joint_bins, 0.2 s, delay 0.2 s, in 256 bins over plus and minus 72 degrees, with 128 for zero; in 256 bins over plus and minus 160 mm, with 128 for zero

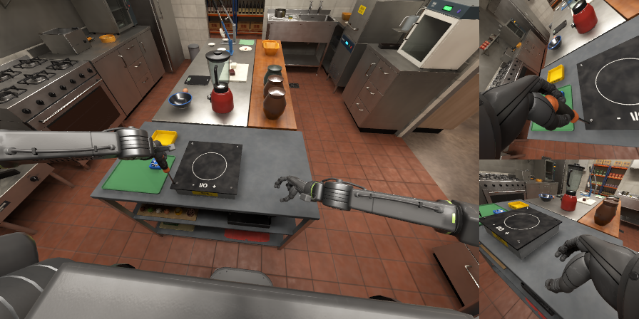R joints 68 63 -106 122 27 -24 89, 418 -116 173, -13 51 -85, 97 25 1, 44, tips 12 11 104, 20 67 105, 5 68 105, -8 34 55, -18 33 50. L joints 121 69 -142 127 45 -65 99, 462 323 258, -2 -1 -100, -89 -45 2, 23, tips 12 -20 104, 20 -54 105, 5 -59 105, -9 -36 47, -18 -35 43. Torso joints 917. Base. Head 6 51. Camera 129 7 721, 62 6 -78, 10 -99 0

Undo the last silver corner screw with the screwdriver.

128 128 128 128 128 128 128 140 128 128 128 128 128 128 128 128 128 128 128 128 128 128 128 119 130 139 116 173 139 54 27 128 128 128 128 128 128 128 128 128 128 128 128 128 128 128 128 128 128 128 128 128
